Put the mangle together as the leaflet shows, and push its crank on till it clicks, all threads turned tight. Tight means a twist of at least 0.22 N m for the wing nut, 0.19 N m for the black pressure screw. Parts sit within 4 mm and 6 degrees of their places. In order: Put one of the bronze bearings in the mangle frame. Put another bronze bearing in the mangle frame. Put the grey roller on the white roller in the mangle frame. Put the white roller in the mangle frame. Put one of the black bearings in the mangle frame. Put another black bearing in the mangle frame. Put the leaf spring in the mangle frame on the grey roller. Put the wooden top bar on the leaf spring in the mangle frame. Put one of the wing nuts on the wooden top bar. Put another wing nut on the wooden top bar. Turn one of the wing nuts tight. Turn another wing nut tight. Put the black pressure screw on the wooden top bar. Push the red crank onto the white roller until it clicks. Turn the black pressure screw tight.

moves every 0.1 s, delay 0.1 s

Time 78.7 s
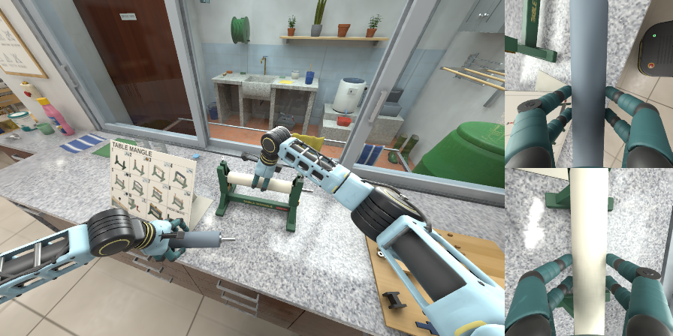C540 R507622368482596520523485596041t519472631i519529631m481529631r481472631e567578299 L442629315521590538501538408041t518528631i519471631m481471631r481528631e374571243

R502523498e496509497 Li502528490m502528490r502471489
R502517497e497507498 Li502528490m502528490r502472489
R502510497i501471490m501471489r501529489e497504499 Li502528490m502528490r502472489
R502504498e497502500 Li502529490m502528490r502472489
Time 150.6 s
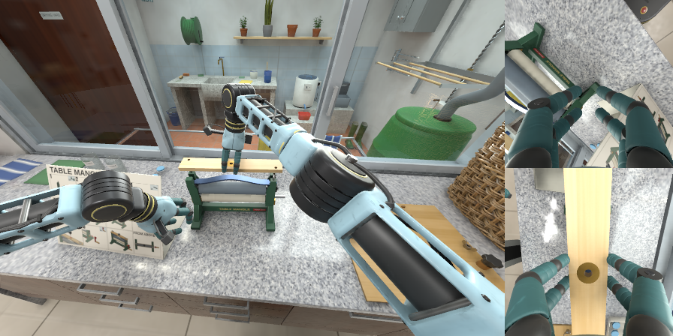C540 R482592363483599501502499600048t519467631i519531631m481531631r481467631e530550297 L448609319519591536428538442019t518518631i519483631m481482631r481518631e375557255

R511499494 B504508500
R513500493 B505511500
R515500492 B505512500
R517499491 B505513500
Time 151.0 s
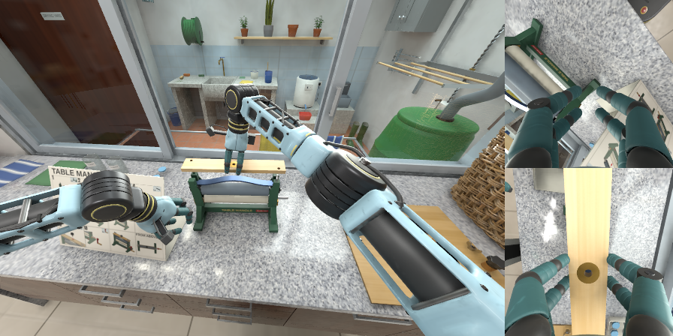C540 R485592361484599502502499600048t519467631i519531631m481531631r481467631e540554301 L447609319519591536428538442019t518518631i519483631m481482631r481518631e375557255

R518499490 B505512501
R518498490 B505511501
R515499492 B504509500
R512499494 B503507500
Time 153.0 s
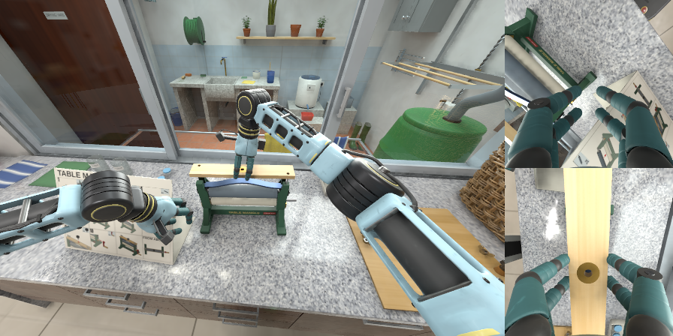C540 R491595358483599499502501600048t519467631i519531631m481531631r481467631e550560303 L447609319519591536428538442019t518518631i519483631m481482631r481518631e375557255

hold
hold
hold
hold
hold
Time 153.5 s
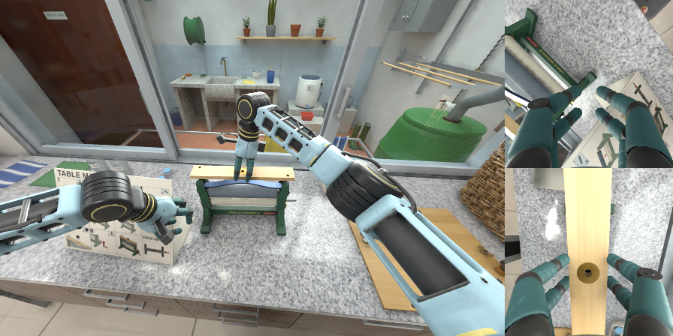C540 R491596358483599499502501600048t519467631i519531631m481531631r481467631e550561303 L448609319519591536428538442019t518518631i519483631m481482631r481518631e375557255

hold
R502499498
hold
R503499497
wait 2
R502498498
hold
R502499498
R502502498
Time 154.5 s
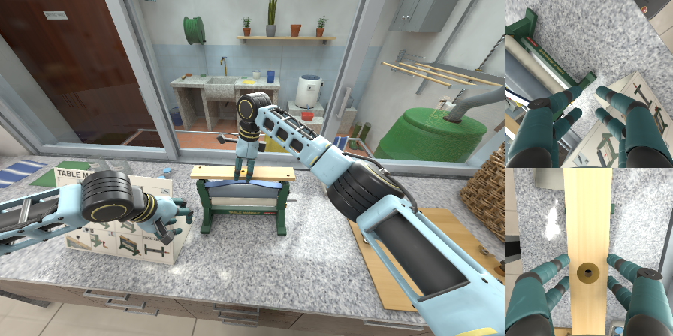C540 R491596358483599499502501600048t519467631i519531631m481531631r481467631e551561303 L448609319519591536428538442019t518518631i519483631m481482631r481518631e375557255

R502506498
R503510498
R503512498
R503513498
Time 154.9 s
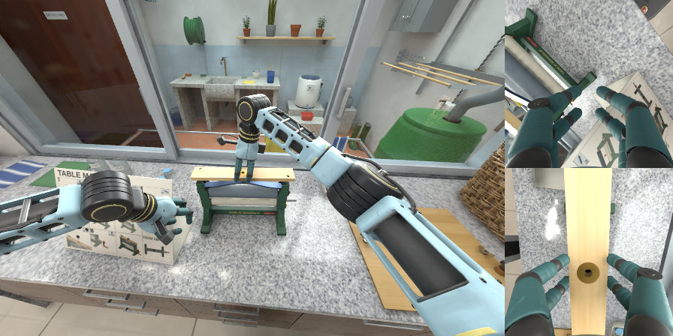C540 R492599358484599499502501600048t519467631i519531631m481531631r481467631e551563303 L448609319519591536428538442019t518518631i519483631m481482631r481518631e375557255

R503511498
R503508498
hold
hold
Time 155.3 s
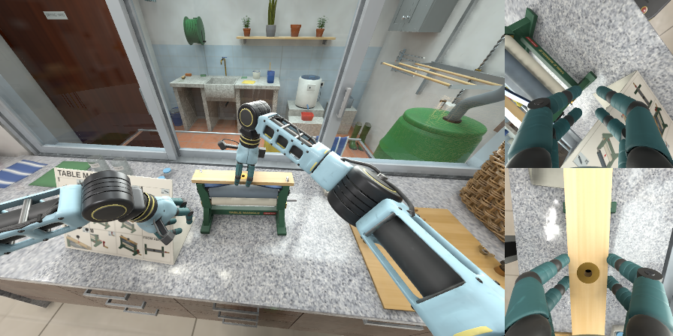C540 R492602358483599499502501600048t519467631i519531631m481531631r481467631e552565303 L448609319519591536428538442019t518518631i519483631m481482631r481518631e375557255

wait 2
Rt500507499i499488498m499487498r499513498
Rt500501500i500501500m500501500r500501500
Rt500498500i500502500m500502500r500498500
Rt500496500i500504500m500504500r500496500
Rt500489500i500510500m500511500r500489500
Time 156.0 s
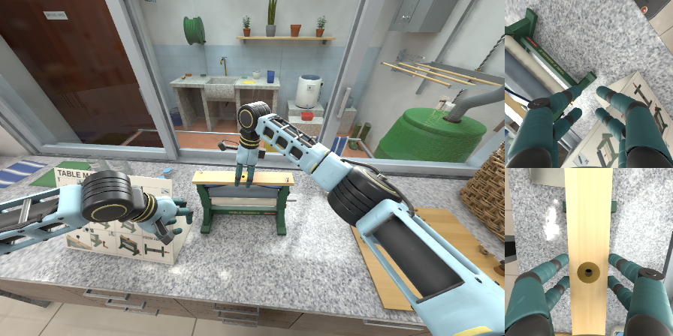C540 R492602358483599499502501600053t519465631i519534631m481534631r481465631e552565303 L448609319519591536428538442019t518518631i519483631m481482631r481518631e375557255

R502499499t500489500i500512500m500513500r500489500
R501495499t500493500i500509500m500509500r500493500
R501491498500499500500i500504500m500504500
R506486494502496500500
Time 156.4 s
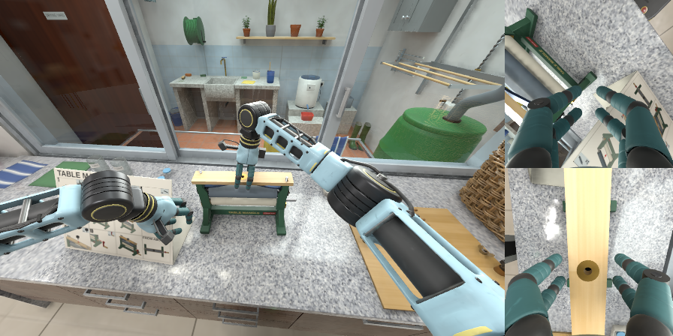C540 R492601358483599499502501600073t519455631i519544631m481544631r481456631e551564303 L447609319519591536428538442019t518518631i519483631m481482631r481518631e375557255

R512482490504491500500
R523478484506484500500
R533477478509476500500
R544479470512468499500
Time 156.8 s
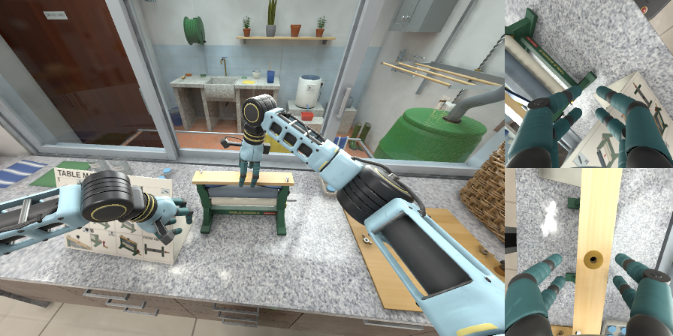C540 R497595354483599503487495599073t519455631i519544631m481545631r481456631e561565303 L448609319519591536428538442019t518518631i519483631m481482631r481518631e375557255

R553483464514461498500t500506500i500494500m500494500r500505500e567507489
R558489460516456496500t500512500i500488500m500488500r500511500
R559498458517453495500t500512500i500488500r500511500
R557511459517452493500t500512500i500488500m500488500r500512500
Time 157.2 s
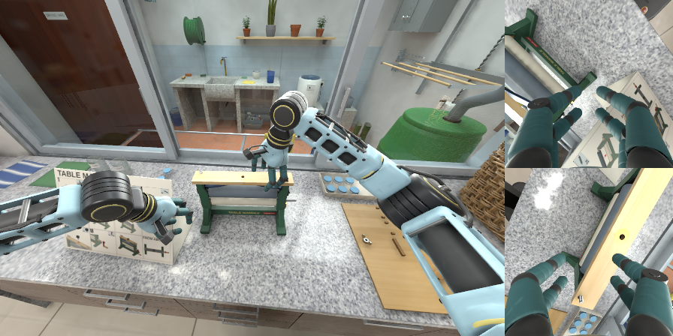C540 R514591343482597514445478580055t519465631i519536631m481536631r481463631e583568298 L447609319519591536428538442019t518518631i519483631m481482631r481518631e375557255

R554523461517452492500t500512500i500488500m500488500r500512500
R552534464517452490500t500512500i500488500m500488500r500512500
R549543465518452489500t500511500i500488500m500488500r500512500
R547548466518453488500t500504499i500492498m500492498r500508498
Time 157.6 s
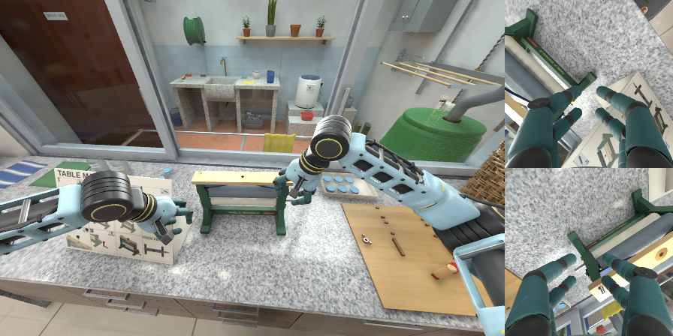C540 R531600332481595525410473535028t519479631i519523631m481523631r481476631e604573283 L447609319519591536428538442019t518518631i519483631m481482631r481518631e374557255

R545549467517455487500t500515495i500476491m500476491r500524491
R540544470515461488500t500504499i500493498m500493498r500507498
R534537474513467489500t500512496i500482493m500482493r500518493
R525528481510475491500t500494503i500509504m500509504r500492504
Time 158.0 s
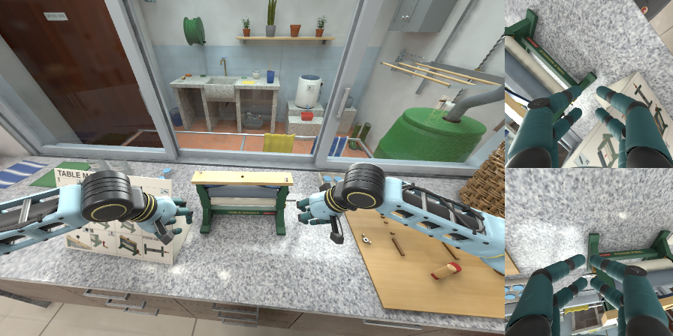C540 R544615323480592534402484487005t519488629i519509627m481509627r481491627e619572263 L447609319519591536428538442019t518518631i519483631m481482631r481518631e374557255

R518520486507482494500
R510511492504490496500
R505505495502495498500r500494502
hold
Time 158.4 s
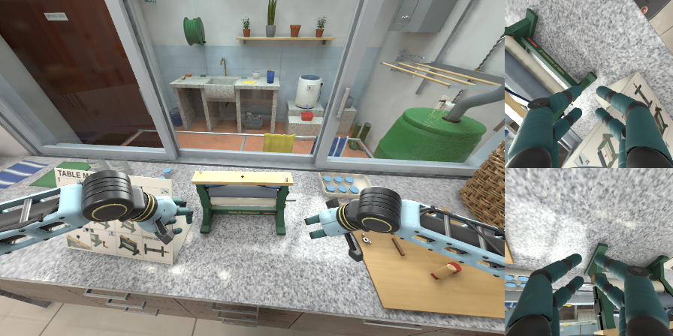C540 R549620320480591537405491470019t519482631i519517631m481517631r481483631e622569256 L447609319519591536428538442019t518518631i519483631m481482631r481518631e374557255

hold
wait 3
R499500500
R498500500
hold
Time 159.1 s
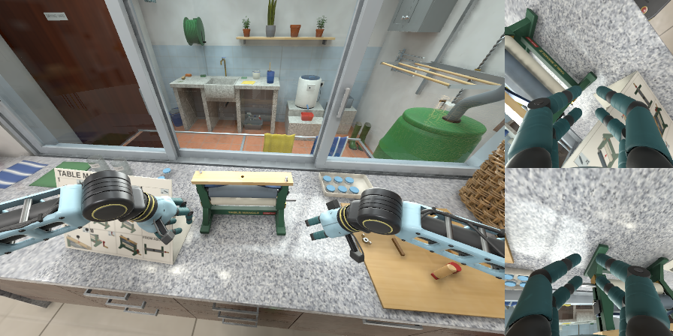C540 R549620320480591537405491470019t519482631i519517631m481518631r481482631e622569256 L447609319519591536428538442019t518518631i519483631m481482631r481518631e374557255

hold
hold
hold
B499495499
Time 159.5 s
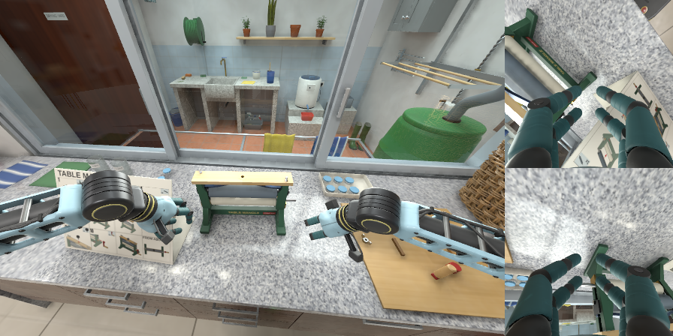C540 R548620320480591537405491470019t519482631i519517631m481518631r481482631e622569256 L447609319519591536428538442019t518518631i519483631m481482631r481518631e374557255

B498487498
B497478498
B496469497
B494461495
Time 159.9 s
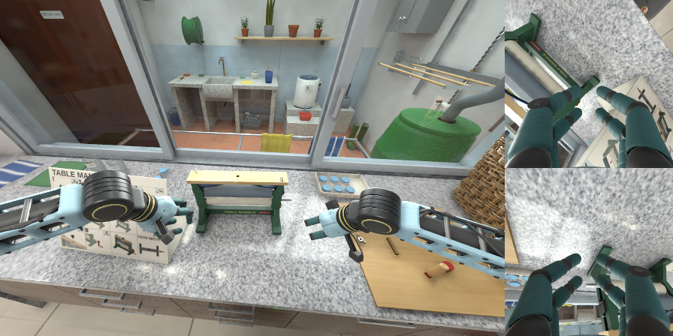C540 R549620320480591537405491470019t519482631i519517631m481518631r481482631e624569256 L448609319520591536428538442019t518518631i519483631m481482631r481518631e376557256

R504500499 B493454494
B492448493
B491442493
B490438492
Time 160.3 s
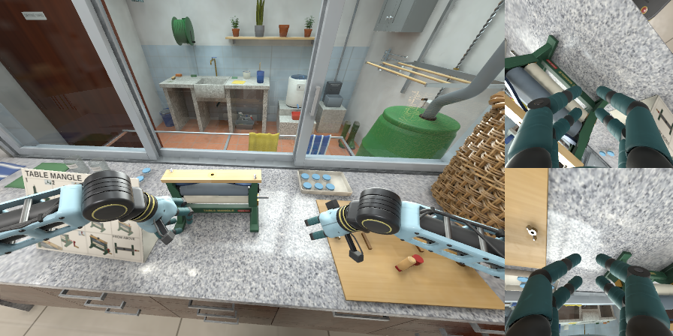C540 R549620320480591537405491470019t519482631i519517631m481518631r481482631e623569256 L448609319519591536428538442019t518518631i519483631m481482631r481518631e375557255

B490435492
B490434491
B490434492
B490436492
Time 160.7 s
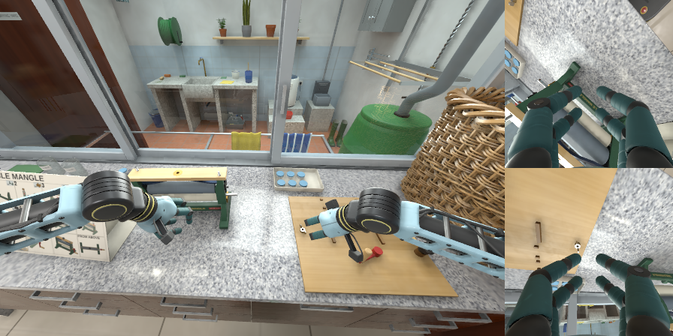C540 R548620320480591537405491470019t519482631i519517631m481518631r481482631e622569256 L447609319519591536428538442019t518518631i519483631m481482631r481518631e374557255

B490438492
B491442492
B492447493
B493454494
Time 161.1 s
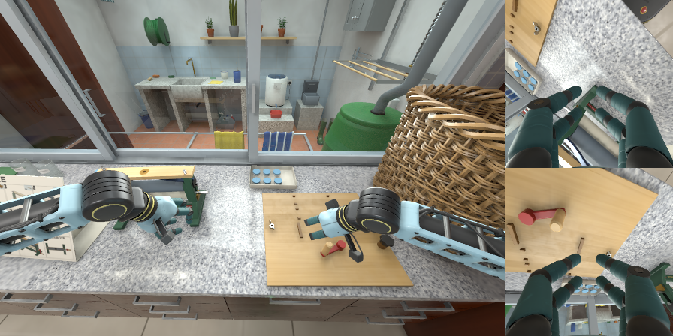C540 R548620320480591537405491470019t519482631i519517631m481518631r481482631e621569256 L447609319519591536428538442019t518518631i519483631m481482631r481518631e374557256

B494461495
B495469496
B496477497
B498486499
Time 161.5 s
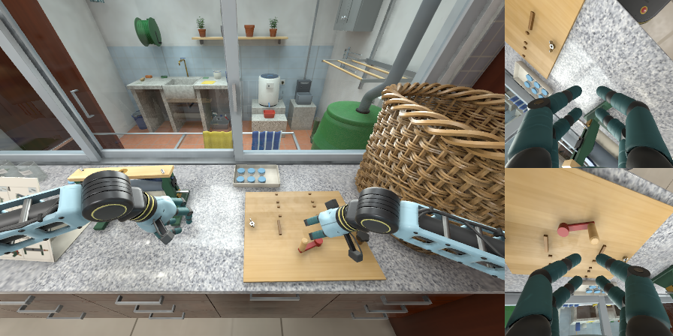C540 R548620320480591537405491470019t519482631i519517631m481518631r481482631e621569256 L447609319519592536428538442019t518518631i519483631m481482631r481518631e373557255

hold
hold
hold
hold
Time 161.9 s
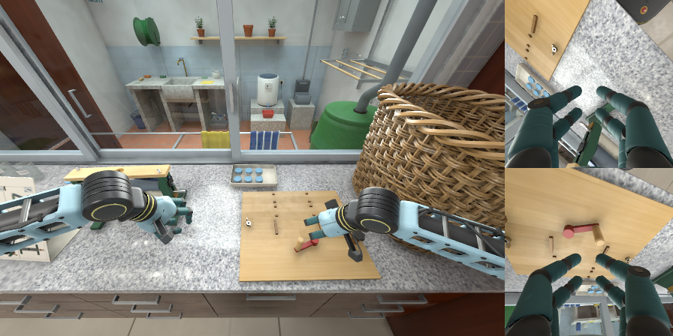C540 R548620320480591537405491470019t519482631i519517631m481518631r481482631e622569256 L447609319519591536428538442019t518518631i519483631m481482631r481518631e375557255

hold
hold
hold
hold
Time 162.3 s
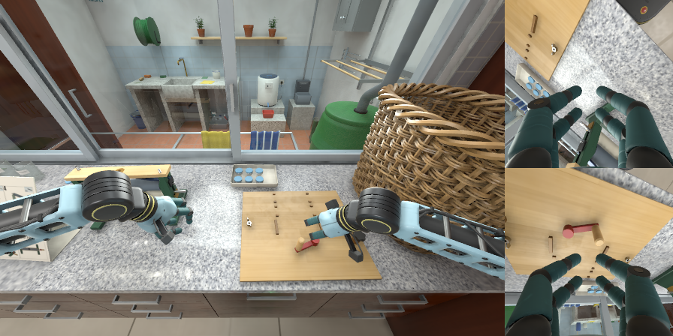C540 R548620320480591537405491470019t519482631i519517631m481518631r481482631e622569256 L447609319519591536428538442019t518518631i519483631m481482631r481518631e374557255

hold
R505501502499500499500 L504502502499501501500
R512503505498500499500 L511505505498502502500
R524506510495500497500 L522511510496504504500
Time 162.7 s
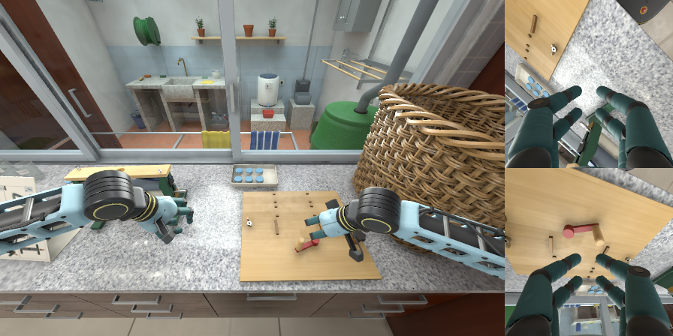C540 R550621321481591536405491470019t519482631i519517631m481518631r481482631e623569256 L449610320519592535427537442019t518518631i519483631m481482631r481518631e376557258

R534510515493500496500 L533516515494506505500
R547513522490500494500 L544522522492508507500
R557516528488501493500 L553527527490510508500
R564518531486501492500 L561530530489511509500e565506572
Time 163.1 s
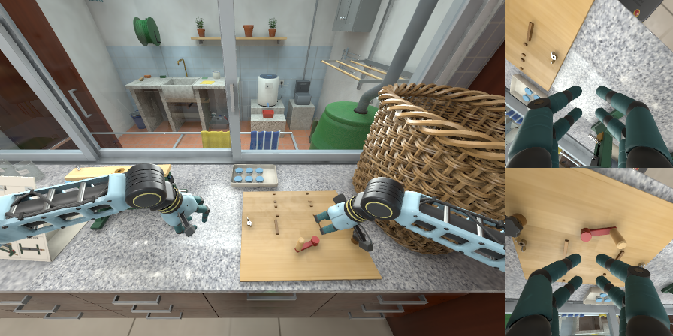C540 R566625328487596524404494471020t519482631i519518631m481518631r481482631e622568256 L463617328513596523419524446019t518518631i519483631m481482631r481518631e386558276

R567519532485501492500 L565532532489512510500
R566519531486500492500 L566532532489512509500
R562517529487500492500 L563531531489512508500
R552515523489500493500 L556528526490511507500
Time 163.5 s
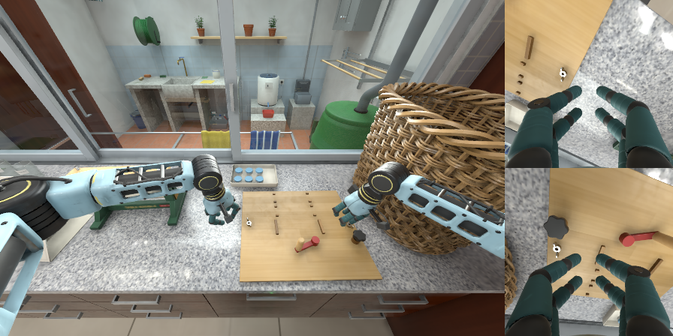C540 R584631337493599510404496472020t519482631i519518631m481518631r481482631e619571261 L481627337506599510412510454019t518518631i519482631m481482631r481518631e410561295

R541512518491500494500 L547523522491509505500
R527508512494500495500 L535517516494507504500
R516504507 L524512511496505502500
R508501503 L513507505
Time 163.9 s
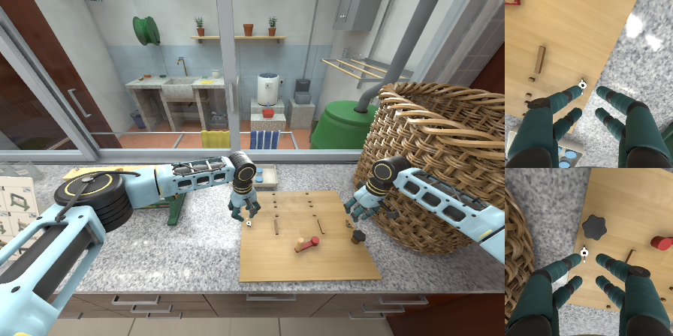C540 R596634342498600501404499472020t519482631i519518631m481518631r481482631e616573266 L494634343500600499407500462019t518518631i519482631m481482631r481518631e430566301

L506503502
hold
hold
hold
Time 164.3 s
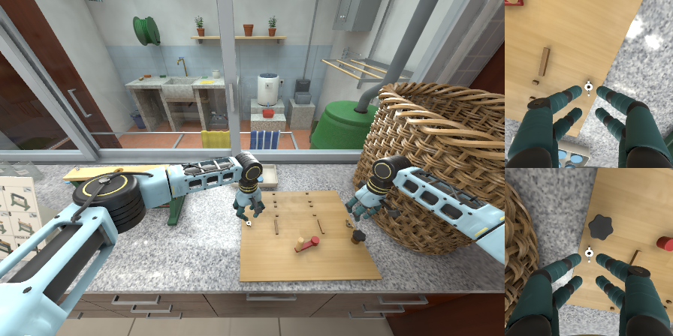C540 R597634342499600501404500472020t519482631i519518631m481518631r481482631e616574267 L496634344500600500407500463019t518518631i519482631m481482631r481518631e433566301

hold
hold
L497499499
R498499499 L496499499
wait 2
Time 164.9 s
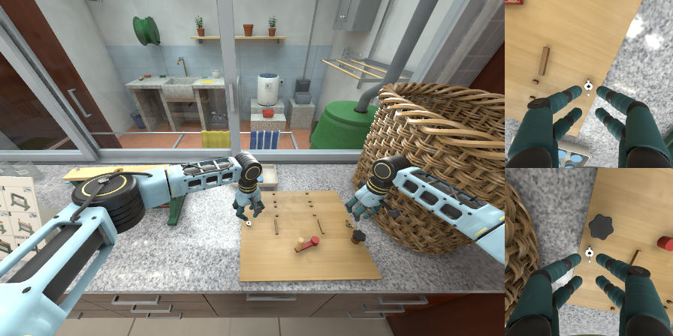C540 R597634342499600501404500472020t519482631i519518631m481518631r481482631e616574267 L495634344501600500407500463019t518518631i519482631m481482631r481518631e432566301

hold
hold
R499504498 L499506499
R498512498499500499500 L498513500
R498523499 L498524501500499501500e509509499
